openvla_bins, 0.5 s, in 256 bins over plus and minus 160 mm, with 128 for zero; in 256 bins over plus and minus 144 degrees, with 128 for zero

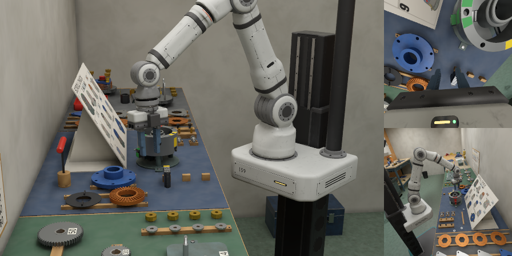R -123 65 1558, 4 97 22, 83 -16 54, 36. Base. Camera 611, 1 -96 -29

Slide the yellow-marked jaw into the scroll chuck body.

161 138 127 127 147 134 83 128 128 128
